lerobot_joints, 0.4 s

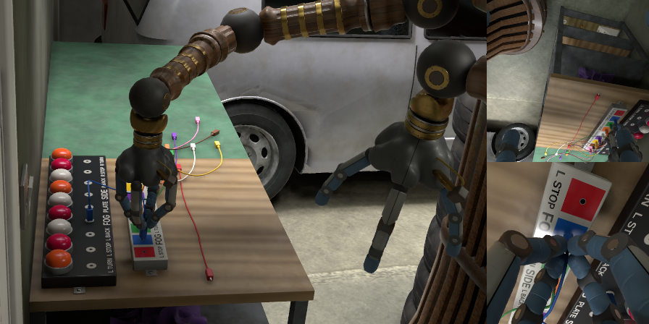R joints 28 74 -95 84 74 -84 83, 735 -79 79, 0 0 -100, 90 -43 0, 8, tips 0 -14 178, 13 0 178, 0 13 178, -13 0 178. L joints 99 97 -84 143 -75 77 102, 394 368 322, 5 -20 -98, 53 83 -15, 195, tips 0 110 179, 110 0 179, 0 -110 179, -110 0 179. Torso joints 453. Base. Camera 892 1336 885, -23 -88 -42, -97 21 10
{"right_j1.pos": 27.8, "right_j2.pos": 73.5, "right_j3.pos": -94.7, "right_j4.pos": 83.9, "right_j5.pos": 73.8, "right_j6.pos": -83.8, "right_j7.pos": 83.0, "right_grip.pos": 4, "right_thumb_x.pos": 0.0, "right_thumb_y.pos": -14.0, "right_thumb_z.pos": 178.3, "right_index_x.pos": 12.7, "right_index_y.pos": -0.2, "right_index_z.pos": 178.2, "right_middle_x.pos": -0.1, "right_middle_y.pos": 13.4, "right_middle_z.pos": 178.1, "right_ring_x.pos": -13.2, "right_ring_y.pos": -0.3, "right_ring_z.pos": 178.1, "left_j1.pos": 98.6, "left_j2.pos": 97.2, "left_j3.pos": -84.2, "left_j4.pos": 143.3, "left_j5.pos": -74.8, "left_j6.pos": 77.4, "left_j7.pos": 102.3, "left_grip.pos": 100, "left_thumb_x.pos": 0.0, "left_thumb_y.pos": 109.8, "left_thumb_z.pos": 178.8, "left_index_x.pos": 109.8, "left_index_y.pos": 0.0, "left_index_z.pos": 178.8, "left_middle_x.pos": 0.0, "left_middle_y.pos": -109.8, "left_middle_z.pos": 178.8, "left_ring_x.pos": -109.8, "left_ring_y.pos": 0.0, "left_ring_z.pos": 178.8, "t1.pos": 453.0, "forward.pos": 0.0, "left.pos": 0.0, "turn_left.pos": 0.0}

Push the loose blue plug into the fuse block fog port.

{"right_j1.pos": 27.7, "right_j2.pos": 73.4, "right_j3.pos": -94.8, "right_j4.pos": 83.8, "right_j5.pos": 73.7, "right_j6.pos": -83.7, "right_j7.pos": 83.0, "right_grip.pos": 0, "right_thumb_x.pos": 0.0, "right_thumb_y.pos": -6.8, "right_thumb_z.pos": 174.8, "right_index_x.pos": 2.5, "right_index_y.pos": -0.2, "right_index_z.pos": 173.4, "right_middle_x.pos": -0.2, "right_middle_y.pos": 2.0, "right_middle_z.pos": 172.5, "right_ring_x.pos": -2.9, "right_ring_y.pos": -0.3, "right_ring_z.pos": 173.4, "left_j1.pos": 98.6, "left_j2.pos": 97.2, "left_j3.pos": -84.2, "left_j4.pos": 143.3, "left_j5.pos": -74.8, "left_j6.pos": 77.4, "left_j7.pos": 102.3, "left_grip.pos": 100, "left_thumb_x.pos": 0.0, "left_thumb_y.pos": 109.8, "left_thumb_z.pos": 178.8, "left_index_x.pos": 109.9, "left_index_y.pos": 0.0, "left_index_z.pos": 178.8, "left_middle_x.pos": 0.0, "left_middle_y.pos": -109.9, "left_middle_z.pos": 178.8, "left_ring_x.pos": -109.8, "left_ring_y.pos": 0.0, "left_ring_z.pos": 178.8, "t1.pos": 453.0, "forward.pos": -0.2, "left.pos": 0.0, "turn_left.pos": 0.0}
